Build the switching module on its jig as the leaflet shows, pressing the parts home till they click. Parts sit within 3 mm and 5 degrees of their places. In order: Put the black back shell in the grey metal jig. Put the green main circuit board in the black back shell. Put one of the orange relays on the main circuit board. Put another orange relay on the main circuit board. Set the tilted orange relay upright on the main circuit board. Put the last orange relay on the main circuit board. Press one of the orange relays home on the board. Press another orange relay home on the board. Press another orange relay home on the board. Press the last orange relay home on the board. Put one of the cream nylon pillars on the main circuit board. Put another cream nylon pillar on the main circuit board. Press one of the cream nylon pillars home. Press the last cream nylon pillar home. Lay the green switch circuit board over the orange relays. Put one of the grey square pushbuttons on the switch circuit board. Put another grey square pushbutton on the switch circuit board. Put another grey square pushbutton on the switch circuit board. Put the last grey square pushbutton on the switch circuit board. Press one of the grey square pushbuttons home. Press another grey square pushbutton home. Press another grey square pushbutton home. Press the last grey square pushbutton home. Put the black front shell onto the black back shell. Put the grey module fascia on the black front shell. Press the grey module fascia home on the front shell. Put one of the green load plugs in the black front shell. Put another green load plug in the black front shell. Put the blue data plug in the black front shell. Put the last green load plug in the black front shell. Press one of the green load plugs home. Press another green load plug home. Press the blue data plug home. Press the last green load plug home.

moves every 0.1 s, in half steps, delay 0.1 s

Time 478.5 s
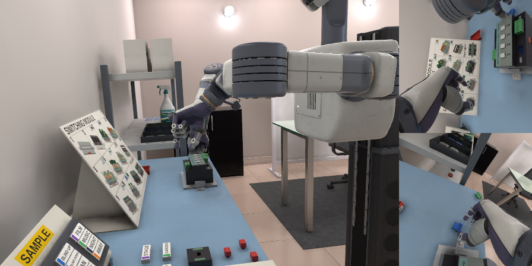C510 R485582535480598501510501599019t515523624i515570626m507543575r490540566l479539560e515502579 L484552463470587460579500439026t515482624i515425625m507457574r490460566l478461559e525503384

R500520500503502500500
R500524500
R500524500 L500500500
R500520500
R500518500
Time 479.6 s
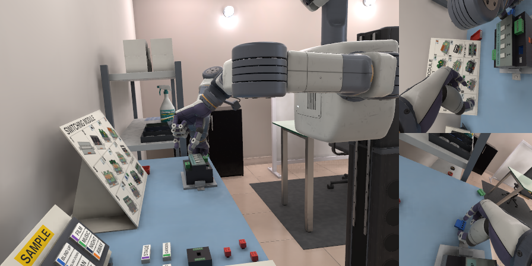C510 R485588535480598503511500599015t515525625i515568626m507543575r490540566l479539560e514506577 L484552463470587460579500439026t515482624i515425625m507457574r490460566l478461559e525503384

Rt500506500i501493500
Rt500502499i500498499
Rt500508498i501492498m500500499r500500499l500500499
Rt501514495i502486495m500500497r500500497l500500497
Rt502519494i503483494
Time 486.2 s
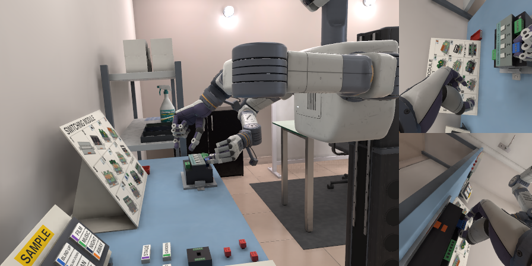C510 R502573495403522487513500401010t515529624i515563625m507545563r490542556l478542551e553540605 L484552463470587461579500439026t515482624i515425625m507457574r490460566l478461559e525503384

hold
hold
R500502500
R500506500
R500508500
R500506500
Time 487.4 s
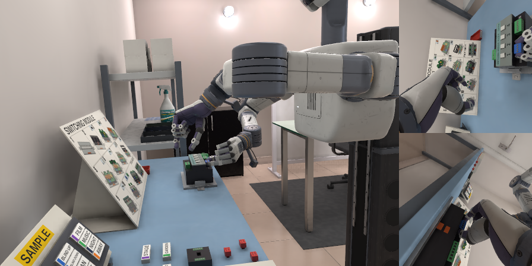C510 R502575495403522487513500401011t515529624i515564626m507545563r490542556l478542551e553541605 L484552463470587460579500439026t515482624i515425625m507457574r490460566l478461559e525503384

Rt500496500i500504500
Rt500495500i500506500m500500502r500499502l500499501
Rt500495500i500505500m500498506r501497503l501497503
Rt500498500m500498507r500499506l500498504
Rm499499508r500499504l501498506
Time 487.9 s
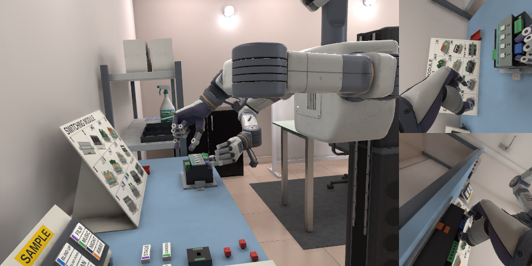C510 R502574495403522487513500401019t515523624i515570625m507544568r490540559l478540553e553541605 L484552463470587460579500439026t515482624i515425625m507457574r490460566l478461559e525503384

R500498500m499500506r500500503
R500494500m500500502r500500502l501500504
R500488500m500500502r500500502
R500484500r500500502l500500502
R495476509r500500502
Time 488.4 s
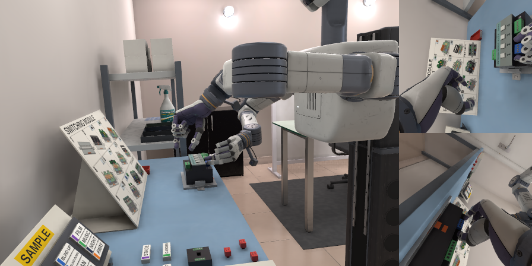C510 R502573495403522487513500401019t515523624i515571626m506543573r490540563l479539559e553540605 L484552463470587460579500439026t515482624i515425625m507457574r490460566l478461559e525503384

R484466526501496499500r500500502
R477466552504492496500r500500502
R475478578504486493500
R481490583502484491500
R488500570504486493500
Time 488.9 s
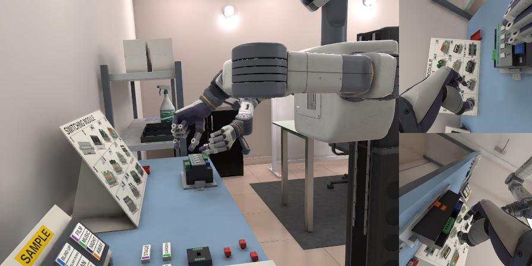C510 R497566509406526480521501402019t515523624i515571626m506543574r490540566l478539560e564522614 L484552463470587461579500439026t515482624i515425625m507457574r490460566l478461559e525503384

R493502550503490494500
R495502538501494496500
R496502531501494496500
R497502527
R497502524501496499500
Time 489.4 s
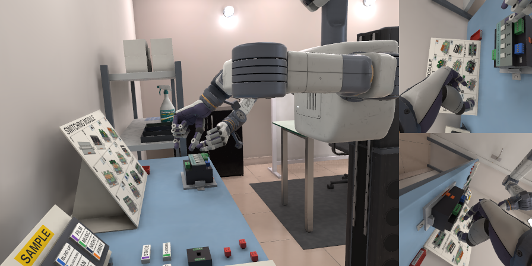C510 R496567519408530474528502404019t515523624i515571626m506543574r490540566l478539560e571513617 L484552463470587461579500439026t515482624i515425625m507457574r490460566l478461559e525503384

R497502524500496497500
R497502521500496497500
R497502521500496497500
R497502524503496497500
R499502528503494497500
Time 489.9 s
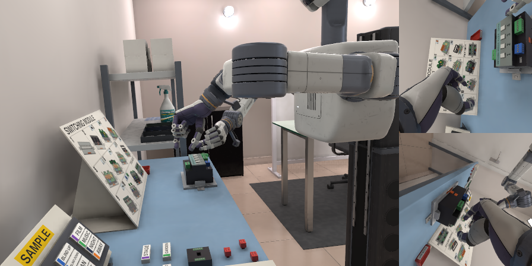C510 R495567525410532471532503405019t515523624i515571626m506543574r490540566l478539560e574509618 L484552463470587461579500439026t515482624i515425625m507457574r490460566l478461559e525503384

R497502536501492496500
R497504545503490494500
R496508564504486493500
R496510585504482490500
R497514602505478488500e510474498
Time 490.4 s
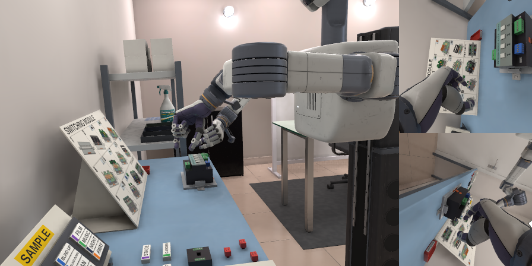C510 R494569537415537463541503409019t515523624i515571626m506543574r490540566l478539560e577503618 L484552463470587461579500439026t515482624i515425625m507457574r490460566l478461559e525503384

R498518612506476487500e508486500
R500520610506476487500
R501522612506476487500
R504524609506476487500
R508528604506478487500
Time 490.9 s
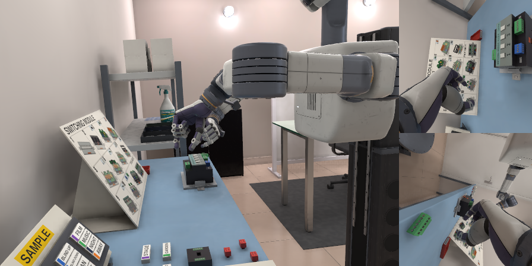C510 R495574568431550448561503421019t515523624i515571626m506543574r490540566l478539560e577501618 L484552463470587461579500439026t515482624i515425625m507457574r490460566l478461559e525503384

R516534587505480488500
R523538561504484490500
R522532536503488494500
R511516512
R501504501
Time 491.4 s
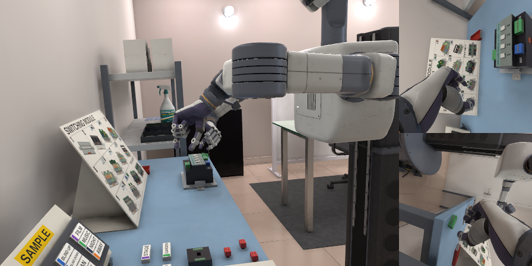C510 R500582583442556441571500430019t515523624i515571626m506543574r490540566l478539560e574507618 L484552463470587461579500439026t515482624i515425625m507457574r490460566l478461559e525503384

hold
hold
Rt500495500i500505500
hold
hold
hold
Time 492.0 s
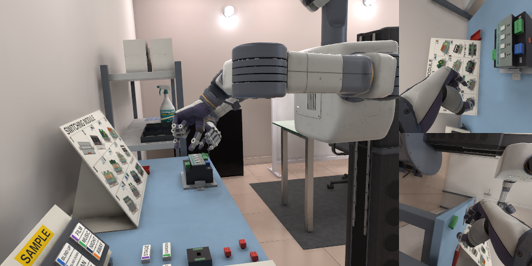C510 R499582582441556441571500429026t515518624i515576626m506543574r490540566l478539560e574507618 L484552463470587460579500439026t515482624i515425625m507457574r490460566l478461559e525503384

Rt500499500
hold
R501506499
R503516497
R503524497
R500526500
R499524501
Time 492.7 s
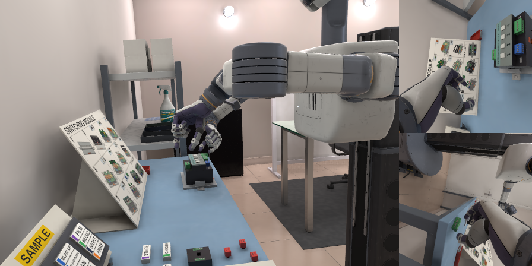C510 R500586582441556441571500430026t515518624i515576626m506543574r490540566l478539560e573510618 L484552463470587461579500439026t515482624i515425625m507457574r490460566l478461559e525503384

R500520500
R500514500
hold
R500502500
hold
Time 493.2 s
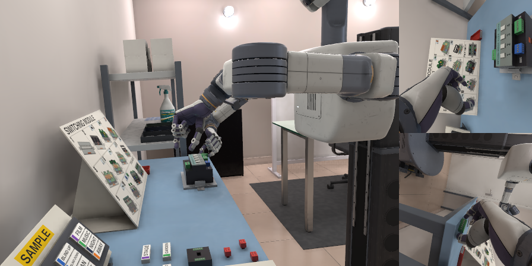C510 R500589582441556441571500429026t515518624i515576626m506543574r490540566l478539560e572512618 L484552463470587460579500439026t515482624i515425625m507457574r490460566l478461559e525503384

hold
Rt500505500i500495500
hold
Rt500505500i500495500
Rt500504500i500494500
Rt500504500
Rt500502499i500497499
Rt501508498i501491498m500500498r500500498l501500498
Rt501515496i502485496m500500497r500500497
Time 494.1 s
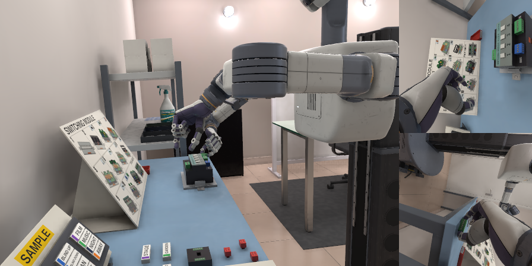C510 R500589582441556441571500429018t515523624i515570626m506543574r490540566l478539560e572512618 L484552463470587461579500439026t515482624i515425625m507457574r490460566l478461559e525503384

R504486496t501517496i502484496m500500497l501500497
R511464488500500497500t501518496i502483495m500500497r500500497l501500497
R517440475505502491500m500500497r500500497
R519424455508506483500m500500497r500500497l500500498
R515422438512510475500m500500497r500500497l500500498
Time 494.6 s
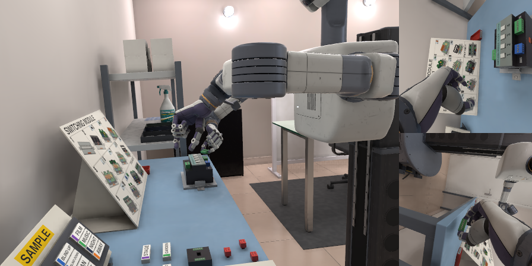C510 R502581579443560444570499429016t515525624i515568625m506543569r490540561l479539556e577501618 L484552463470587460579500439026t515482624i515425625m507457574r490460566l478461559e525503384

R507432430513510471500
R499442429514512467500m500500497r500501497l500501498
R495452431514512467500
R493458434514512467500m500500497l500501498
R490464434514512467500
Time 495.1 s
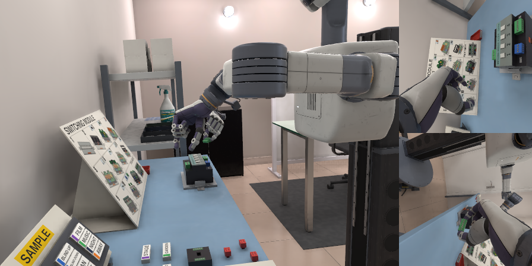C510 R504566561457580458561492421016t515525624i515568625m506543565r490541558l479540553e578496617 L484552463470587460579500439026t515482624i515425625m507457574r490460566l478461559e525503384

R487468434512512465500m500501498r499501499l500501499
R486472436512512465500
R483474436514512464500e437628486
R480476433517514464500m500501500r500501499l500501499e418630469
R475478426518516459500e393606449
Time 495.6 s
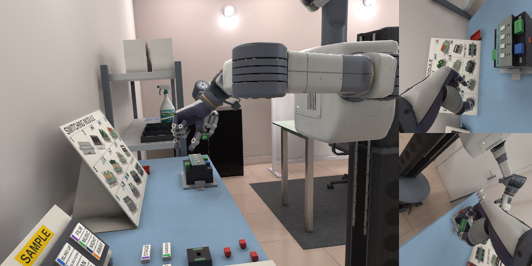C510 R502559547478593472550486415017t515525624i515568625m506544563r490541557l478541552e568516616 L484551463470587460579500439026t515482624i515425625m507457574r490460566l478461559e525503384

R473480416520518454500e379590431
R466482412523518451500e371560419
R462490408524518449500
R456500409526518448500
R452510410526520448500
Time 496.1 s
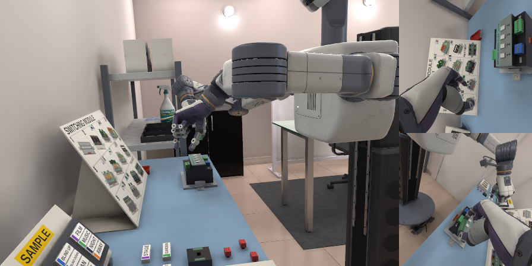C510 R495554524519598494529489405017t515525624i515568625m506545563r490542556l478542551e532537592 L484552463470587460579500439026t515482624i515425625m507457574r490460566l478461559e525503384

R445528421524520449500
R439548436522518455500
R446564459515512465500e451498426
R461568484508506483500e474498457
R477554501503504494500
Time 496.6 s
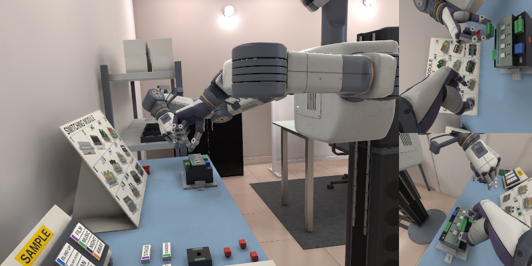C510 R483563508554584507514499401017t515525624i515568625m506545563r490542556l478542551e517538572 L484552463470587460579500439026t515482624i515425625m507457574r490460566l478461559e525503384

R492526503500502500500
R499506501
hold
hold
R500502503500498503500
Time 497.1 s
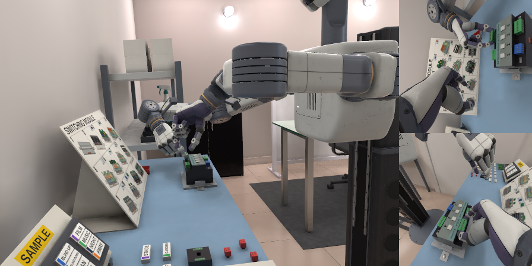C510 R481570508556582507512500401017t515525624i515568625m506545563r490542556l478542551e516539570 L484552463470587461579500439026t515482624i515425625m507457574r490460566l478461559e525503384

R500504503499496504500
R501506501
R500508500
R500508500
R500508500
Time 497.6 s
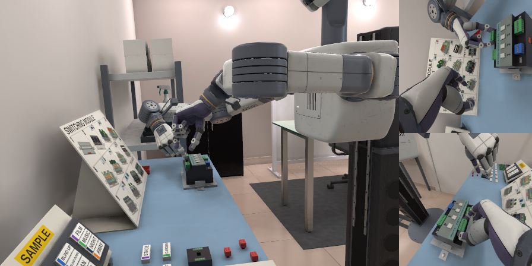C510 R481571508554584507514500401017t515525624i515568625m506545563r490542556l478542551e516539570 L484552463470587461579500439026t515482624i515425625m507457574r490460566l478461559e525503384

R500506500
R500504500
R500502500
hold
hold
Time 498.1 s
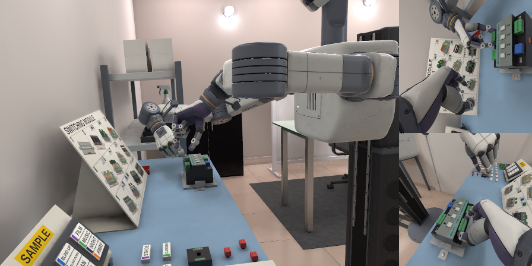C510 R481572508554584507514500401017t515525624i515568625m506545563r490542556l478542551e517540570 L484552463470587460579500439026t515482624i515425625m507457574r490460566l478461559e525503384

R500502500
R500506500
R500508500
R499506499
hold
R500502500
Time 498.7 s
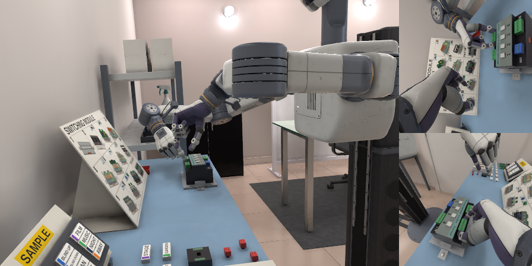C510 R480574508554584507514500401017t515525624i515568625m506545563r490542556l478542551e517540570 L484552463470587460579500439026t515482624i515425625m507457574r490460566l478461559e525503384

hold
hold
Rt500513497i502487497r500501500
Rt500504499i501496499
Rt500499500i500501500r500499500
Rt501497500i500503500r500499500
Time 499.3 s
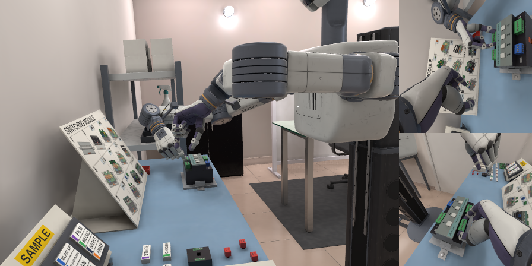C510 R481574508554584507514500401018t515524624i515569625m506545563r490543556l478542551e517540570 L484552463470587460579500439026t515482624i515425625m507457574r490460566l478461559e525503384

Rt501495500i500505500
Rt500495500i500505500m500499505r500499504l500498504
Rm500500506l500499503
Rm500500506r500499507l501498506
Rm500500506
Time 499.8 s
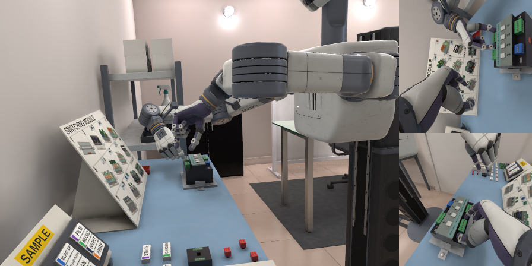C510 R481574508554584507514500401027t515518624i515575625m506545568r490541560l478540554e517540570 L484552463470587460579500439026t515482624i515425625m507457574r490460566l478461559e525503384

R500496500m500499505r500500504l500500503
R500490500m500499504r500500502l500500502
R500484500r500500502l500500502
R500482500r500500502
R500488500
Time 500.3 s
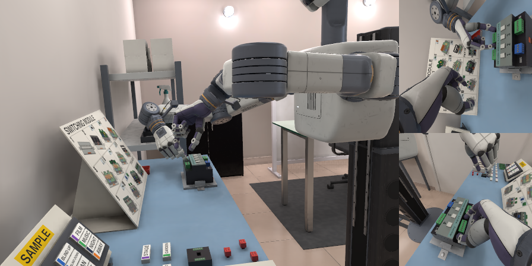C510 R481572508554584507514500401027t515518624i515576625m506544574r490540565l478539559e516539570 L484552463470587460579500439026t515482624i515425625m507457574r490460566l478461559e525503384

hold
hold
R503482500499500510500t500505500i500495500 L499492499513488495500
R506464500498500523500 L497486497525476490500
R507464501496502537500i500495500 L496488496535466486500
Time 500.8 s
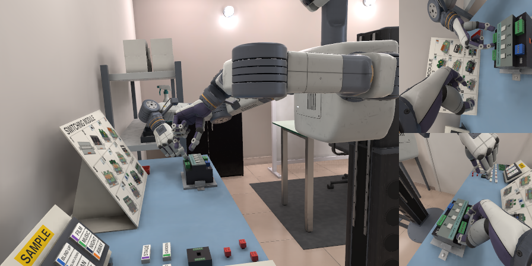C510 R481568508550586507514500401024t515520624i515573625m506544574r490540566l478539559e517537573 L483551463474590464582502443026t515482624i515425625m507457574r490460566l478461559e526504383

R508478500495502544500t500504500i500495500 L497494494537462483500e508520483
R510488501495502547500t500504500i500495500 L497498494537460483500
R510494501495502547500i500495500 L496500496536460484500
R508502500495500544500t500504500i500495500 L496506496532464486500
R507508501495500536500t500504500i500495500 L497510494526470486500
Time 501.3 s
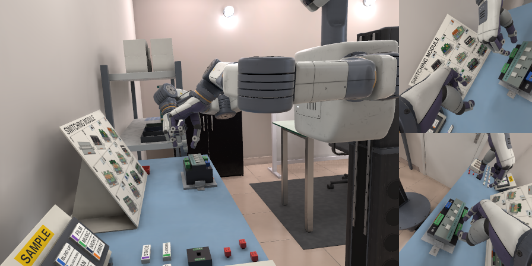C510 R481564508517599503512501401015t515525624i515567626m506544574r490540566l478539559e524536584 L483550463493599488596503472026t515482624i515425625m507457574r490460566l478461559e527509380

R504508501497500521500t500504500i500495500 L500510497517482491500
Rt500504500i501494500 L500504500
Rt500504500i501494500
Rt500504500i501494500
Rt499504500i500494500
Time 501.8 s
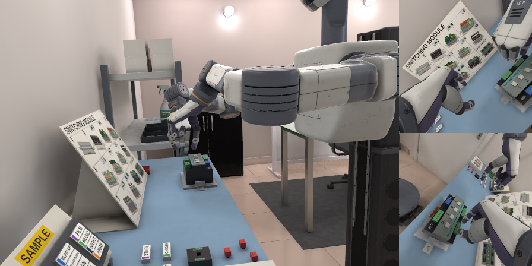C510 R482566508499600500513500401005t515531624i516558626m506544574r490540566l478539559e529537589 L483552463500600500599500486026t515482624i515425625m507457574r490460566l478461559e528512378

Rt499504500i500494500
Rt500504500i501495499
Rt500505500
Rt500505500i500498500
Rt500505500
